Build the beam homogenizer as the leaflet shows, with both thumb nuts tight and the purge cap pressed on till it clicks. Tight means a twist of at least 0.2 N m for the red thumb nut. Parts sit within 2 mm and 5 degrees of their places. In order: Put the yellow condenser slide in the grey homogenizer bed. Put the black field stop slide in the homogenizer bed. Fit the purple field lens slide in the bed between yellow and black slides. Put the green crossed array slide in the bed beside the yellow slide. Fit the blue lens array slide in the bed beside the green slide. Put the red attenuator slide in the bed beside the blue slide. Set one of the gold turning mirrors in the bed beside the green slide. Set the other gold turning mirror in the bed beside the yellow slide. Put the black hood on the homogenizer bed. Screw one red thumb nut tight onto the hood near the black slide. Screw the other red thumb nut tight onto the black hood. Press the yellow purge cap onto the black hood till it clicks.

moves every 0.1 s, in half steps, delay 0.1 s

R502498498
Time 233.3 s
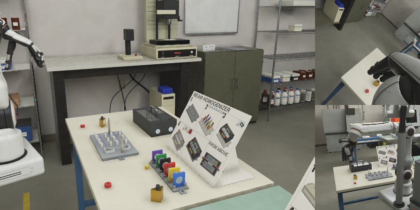C516 R320564657500600499579500561136t521485675i530648677m506649678r482650673l460647646e341507540

Ri499500500m500498500
Ri497500500m500473498r500485502l500497502
Ri494500500m501437479r501441491l502469509
Ri493500499m502422446r502416458l509424494
Rm503443439r503428424l511413455
Rm502476455r501466433l506444432
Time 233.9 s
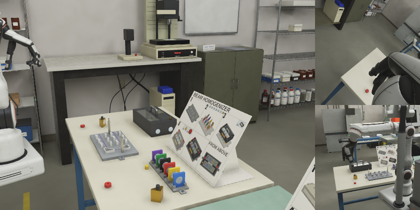C516 R320564657500600499579500561104t521484675i523646677m507574641r484575648l466590651e341507540

Rm501495482r501493464l502483451
Rm500498491r501500491l501500480
Ri499501500m500499494r501500497l501501493
R502490498498502500500t500506501i499496500m500500495
R504476498496506498500t500511501i500490500
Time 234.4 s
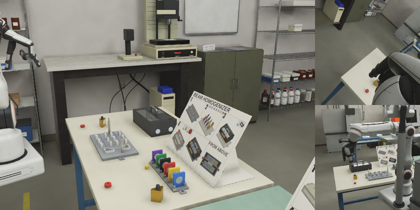C516 R320564657500600499580500561097t521484675i521644678m508561607r486557595l470554587e341506540

R516466497492510493500t500513501i500488500
R530466494487514491500t500513500i500489500
R557474490486514493500t500513500i500488500
R584482482486510495500t500513500i500488500
R602490473488506497500t500513500i500489500
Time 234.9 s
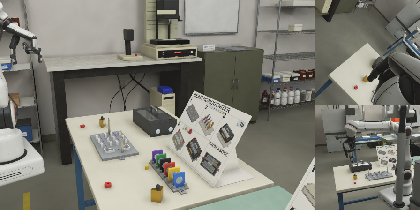C516 R330556655505599490585501552067t522505676i521624678m508562606r486557594l470555585e338506545

R604496471492504497500t500512500i500488500
R607500468494502498500t500511500i500488500
R607502464496502500500t500510500i500489500
R607506460498502500500t500510500i500495500
R605508459498502498500t500501500i500496500
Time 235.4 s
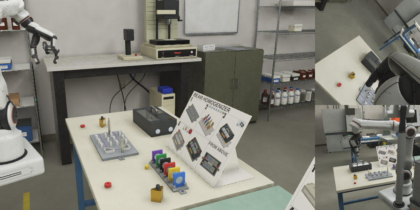C516 R355556647504598483587505549043t522521677i522608678m508562606r486557594l470555585e340507536

R603508457498502498500t500510499i501487498m500500497r500501497l500501497
R603508455498504500500t500502500i500499500m501500500r500501500l500501500
R602508453500504500500t500507499i500495499m500500499r500500499l500500499
R602510449500504500500t500498501i499506501m500500502r500500502l501500501
R598512447500504500500
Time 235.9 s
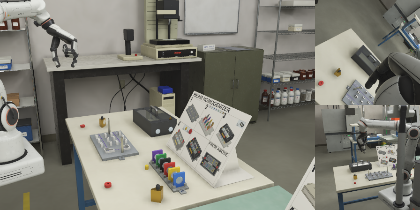C516 R385559635500598481588509547030t522530676i522601678m509562604r486557593l469556584e337508528

R600512445500506500500
R600512445500506500500
R596512443500506500500
R595514439500508500500
R593516436500508500500
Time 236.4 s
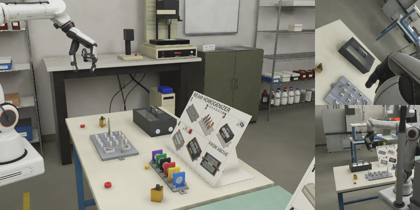C516 R412562620495598481590512542034t522527677i522605678m509562605r486557594l470556584e330508528

R591516436500508500500
R591516434500508500500
R591518432500510500500
R587520430500510500500
R585520428500510500500
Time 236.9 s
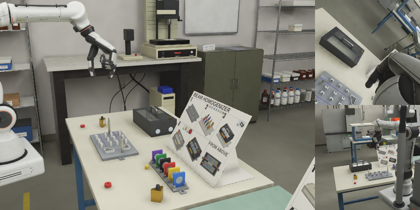C516 R436567602490598482592516535034t522527677i522605678m509562605r486557594l470556584e330507535

R581520428500510502500
R582522424500512502500
R580524421500512500500
R576524421500510500500
R574526419500510502500
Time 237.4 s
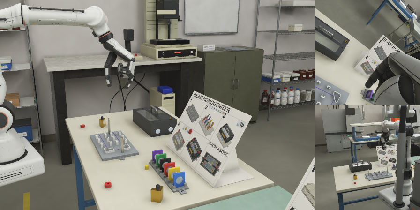C516 R457573582485598484595519526034t522527677i522605678m509562605r486557594l470556584e339506542

R572530419500510502500
R570532417500512502500
R566532417502510502500
R564536414502510502500
R562540416500508500500
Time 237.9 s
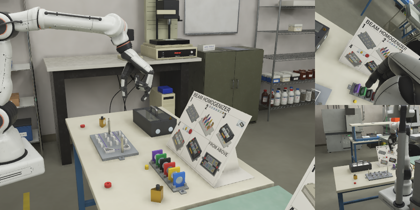C516 R476582560479597488596523517034t522527677i522605678m509562605r486557594l470556584e355508545

R560542418500506500500
R556546418502506502500
R554550418
R552554421502502500500
R550558423502500500500
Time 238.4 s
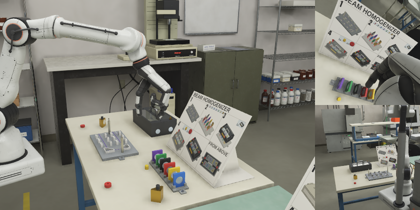C516 R492595537475596491596526513034t522527677i522605678m509562605r486557594l470556584e373513541

R547564425502496498500
R547568429504492496500
R547574435504488496500
R546578443504484494500
R547580453505480490500
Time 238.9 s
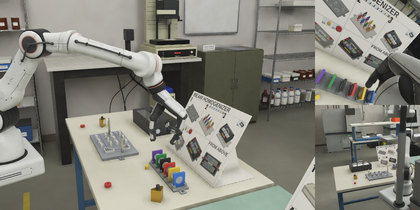C516 R505613518475597493594526521034t522527677i522605678m509562605r486557594l470556584e390523532

R549580465505478486500
R541568481505480484500
R526548496505486484500
R514526503
R504508502500498494500
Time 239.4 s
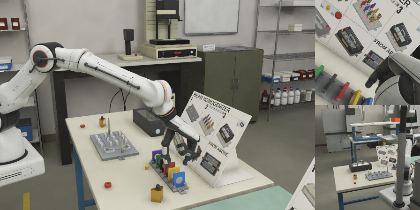C516 R516631512484599494591517537034t522527677i522605678m509562605r486557594l470556584e402534525

hold
hold
hold
hold
hold
R496496504
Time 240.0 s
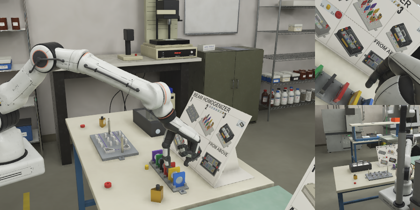C516 R517632512487599494591514538034t522527677i522605678m509562605r486557594l470556584e402534525

hold
hold
hold
R490512503
R482528505
R486536503
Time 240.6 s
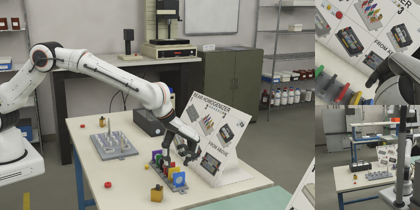C516 R516633512487599495591514538034t522527677i522605678m509562605r486557594l470556584e401534525

R494532502
R496520502
hold
hold
hold
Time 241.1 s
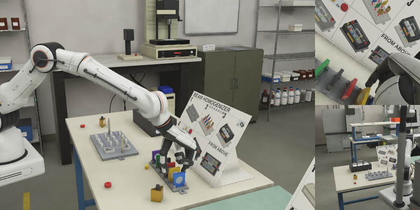C516 R515640513487599494591514538034t522527677i522605678m509562605r486557594l470556584e402534525

Rt500505500i500497500
Rt500507500i500494500
Rt500507500
Rt500506500i500494500
Rt500501500i500494500
R498498500t500505499i500495499
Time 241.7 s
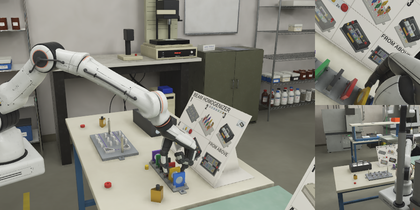C516 R515640513487599494591514538025t522534677i522599679m509562605r486557594l470556584e402534525

Rt500514496i501486496m500500496r500500497l500500497
Rt502524494i503479494m500499495r500500496l501500496
R496494500t502526493i503476493r500500496
R496474500i503476493m500500495r500500496l501501496
R498452502m500500495r500500496
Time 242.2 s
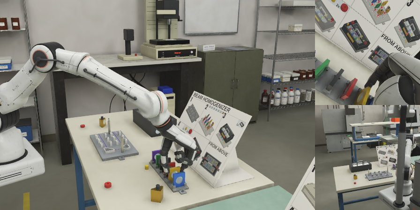C516 R514639513487599495591514538022t522536676i522598678m509561601r486557590l470556581e402534525

R498432504i503475493r500501496l501501497
R495424512502500500500m500500496r500501496l500501497
R492430533504500502500m500500496r500501496l500501497
R484442559504500504500
R474460582504500504500m500501496r499501496l500501497
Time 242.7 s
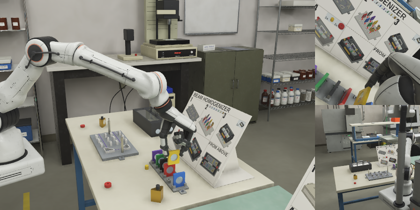C516 R514623516487599496591514538022t522536676i521597678m509561594r486558584l470558576e397529527

R463472594506500506500
R457482597506502506500
R453486597508502507500m500502498r500502499l500501499
R447492594508500507500
R443496590508500505500
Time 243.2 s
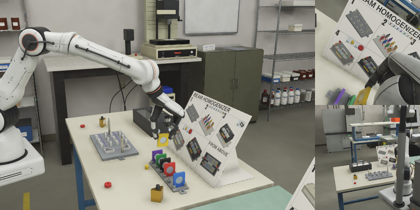C516 R503616543482598501591516538023t522536676i521597678m509563589r486559580l469559573e388521536

R440498588508500505500r499502499
R436500586506500506500
R434502585506500506500
R434504582506500504500
R428508581508502505500
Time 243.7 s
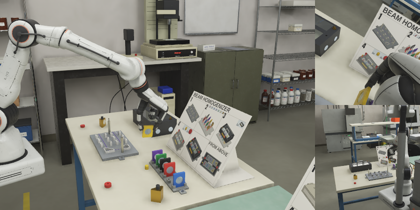C516 R486617568478597506591518538023t522536676i521597678m509564589r485561580l469560572e376514543

R426510577508502507500
R424512575506500506500
R425516571506500504500
R427522563506500504500
R436526552506500504500
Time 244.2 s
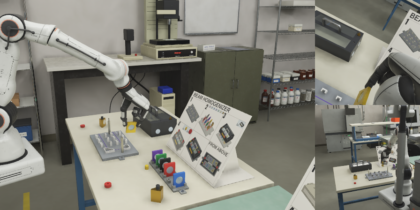C516 R466621589474596511590520538023t522536676i521597678m509564589r485561580l469560572e364510547

R458530533
R479532515
R494520504502500502500
hold
hold
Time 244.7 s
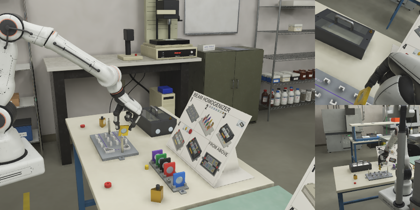C516 R458628595472595513590521538023t522536676i521597678m509564589r485561580l469560572e361509548

R498498498
hold
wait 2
R500500496
Rt501525493
hold
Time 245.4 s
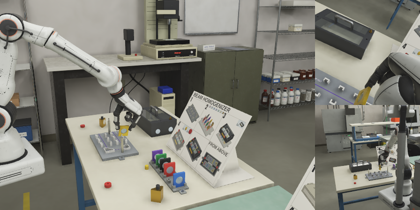C516 R458628595472595513590521539023t522536676i521597678m509564589r485561580l469560572e361509548

R498498500
hold
R494502500500500498500
R488510499
R484514501502502496500
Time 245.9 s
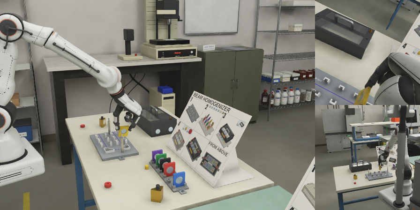C516 R457629595473595513590520539023t521536676i521598678m509564589r485561580l469560572e361509548

R482514503
R486510501502500496500
R494504500502500498500
hold
hold
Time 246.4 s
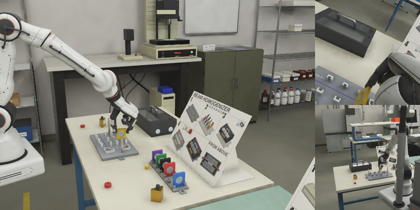C516 R455632595475596515591518538023t521536676i521598678m509564589r485561580l469560572e359509547

R500502498
R500506500500502502500
R500506500
R500504498
R500502496
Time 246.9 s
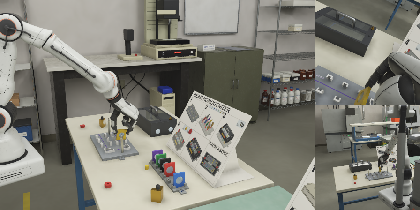C516 R455633596474595515591519537023t521536676i521598678m509564589r485561580l469560572e360509548

R502500494
R504500496
hold
R500502502496500498500
R500502502494498496500
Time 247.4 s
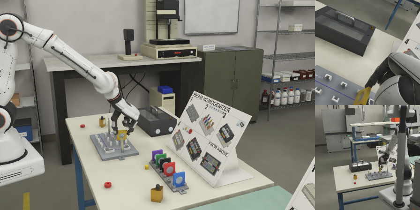C516 R456634595474595515591519537023t521536676i521597678m509564589r485561580l469560572e361509548

R498500504494494494500
R496500504495492492500
R492502505489494489500
R489502509487500487500
R493500508491502489500
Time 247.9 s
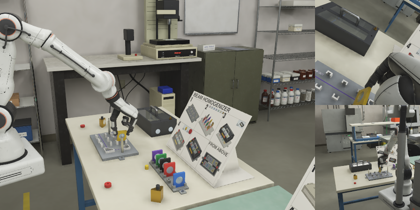C516 R455635596481598506590515540023t521536676i521597678m509564589r485561580l469560572e359509548

hold
hold
hold
R496502504492500495500
R491504507485500489500
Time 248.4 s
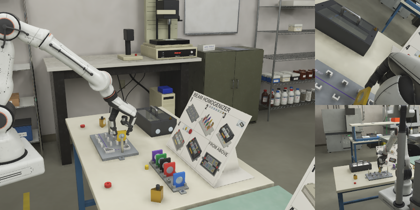C516 R454635596484599503591514539023t521536676i521597678m509564589r485561580l469560572e357508548

R489506511483500487500
R493510508489500489500
R498518502
R498514500
hold
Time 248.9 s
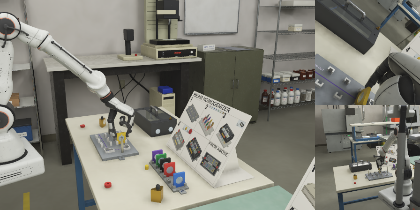C516 R453639598492599493592510538023t521536676i521597678m509564589r485561580l469560572e356508550

hold
R500500498
Rt502519496i503480495
Rt501507499i501492499
Rt500499500i500501500
Rt500499500i500501500
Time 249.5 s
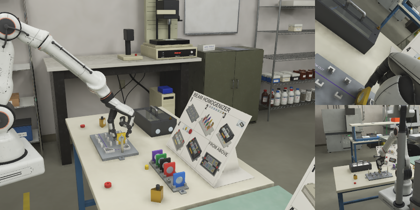C516 R453639598492599493592510538023t521536676i521598678m509564589r485561580l469560572e356508550

Rt500498500i500502500
Rt500498500i500502500
Rt500495500i500505500m500499502r500499501l500499501
Rt500495500i500505500m500499508r501497504l501497504
Rt501496500m500497511r500498504l502496506
Rt501498500m500498511r500498509l501498505
Rm500500508
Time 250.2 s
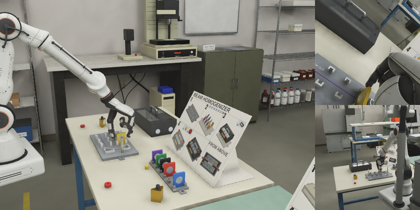C516 R453639598492599493592510538033t520529676i521605678m509562596r486559583l469557576e356508550

R500480498m500501505r500499504l500500502
R502460496r500500503l501500502
R517446487m500500502r500500503l501500502
R534448476l501500502
R557458460502500500500r500500503l500500502
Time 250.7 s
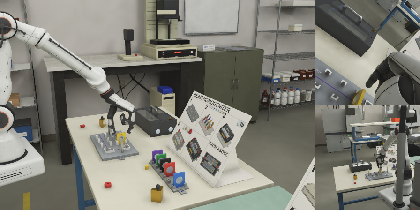C516 R455632597492599493592510538034t521528676i521606678m509562604r486558591l469556580e353508548

R572468447502500498500l500500503
R577478437
R575484433502500496500
R575490427l501499501
R572494425502500496500
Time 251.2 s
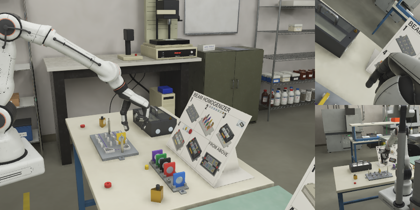C516 R472624584493600495592509538034t521528676i521606678m509562605r486558594l469556584e360509547

R568498425502500496500
R566500420500500494500
R560504418500500494500
R554506416502502494500
R550510413
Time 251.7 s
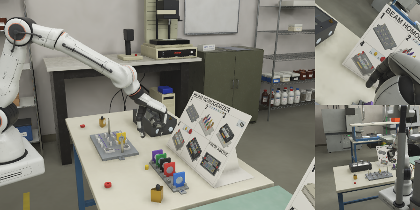C516 R491623564495600497592505539034t521528676i521606678m509562605r486558594l470555584e374513543

R544516411502500496500
R536522410502500496500
R528528414502500494500
R517538435
R507546458
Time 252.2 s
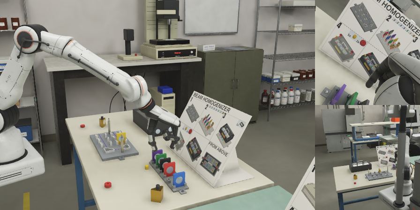C516 R504628540498600500592502539034t521528676i521606678m509562605r486558594l470555584e386520535

R501542482
R498534496
R498520502
R496506502
hold
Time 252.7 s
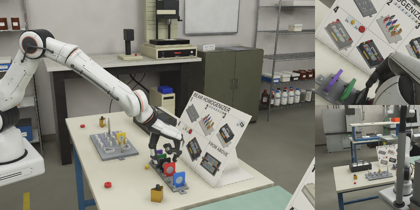C516 R506639532499600501592501539034t521528676i521606678m509562605r486558594l470555584e391523532

hold
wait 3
R498496502
hold
hold
hold
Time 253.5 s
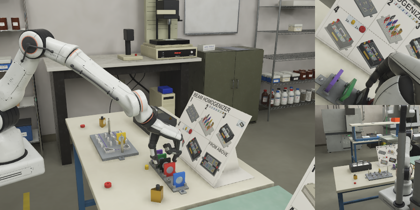C516 R506639532499600500592500539034t521528676i521606678m509562605r486558594l470555584e390523532

R496498502
R496500504500500498500
hold
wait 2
Rt500505500i500494500
hold
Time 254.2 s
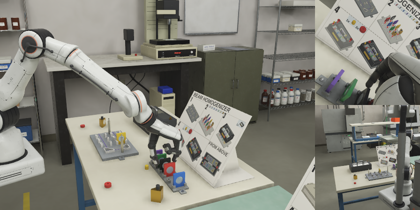C516 R506640532500600500592500539034t521528676i521606678m509562605r486558594l470555584e390523532

Ri500494500
Rt500503500i500494500
Rt500503500i500494500
Rt500503500i500494500
Rt500504500i501494499
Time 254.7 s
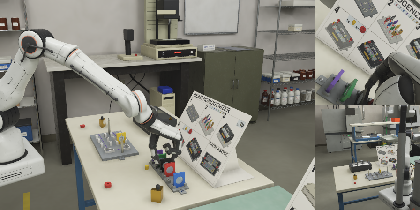C516 R506639532500600500592500539025t521533677i521598679m509562605r486558594l470555584e390523532

Rt501513497i502486496m500500497r500500496l500501497
Rt502522494i503477493m500499495l501501496
Rt502525493i503476493r500500496
R496486500t502526493i503476493m500500495r500500496l501501496
R496466500m500500495r500500496
R496444502r500500496l501501497
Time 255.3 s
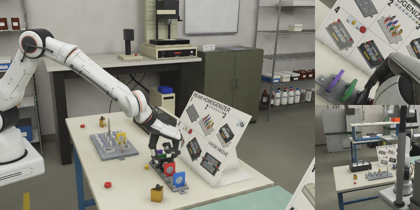C516 R506639532500600500592500539022t522535676i521595678m509561600r486557589l470556580e390523532

R496430504m500500496r500501496l500501497
R487428517m500500496r500501496l500501497
R473440536502500502500
R458454557504500504500m500501496r500501496l500501497
R447468572504502506500
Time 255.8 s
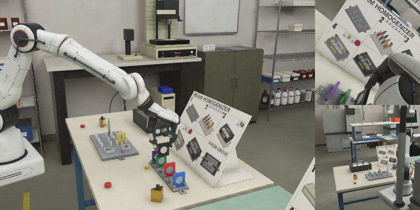C516 R503622536500600501592499539022t522535676i521595678m510561593r486558583l470558575e381517535

R442478582506500506500
R440484584506500504500m500502498r499502498l500501499
R440490584506500504500
R438494584506500506500
R440498584506500506500
